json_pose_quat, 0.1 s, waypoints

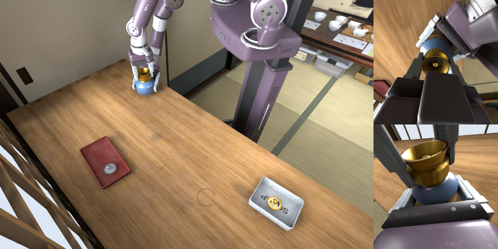R 483 11 29, 34 90 -28, 93 -36 -1, 92. L 479 3 90, 0 -1 -100, -98 -19 0, 60. Camera 489 857 694, -17 -64 -75, -97 22 2
{"right": {"position": [0.483, 0.011, 0.029], "rotation": [0.342, -0.661, -0.451, -0.492], "gripper": 0.092}, "left": {"position": [0.479, 0.003, 0.090], "rotation": [0.002, 0.770, -0.638, 0.002], "gripper": 0.060}}

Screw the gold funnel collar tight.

{"right": {"rotation": [0.347, -0.661, -0.446, -0.494], "gripper": 0.083}, "left": {"position": [0.480, 0.002, 0.091], "rotation": [-0.004, 0.675, -0.738, 0.002], "gripper": 0.050}}
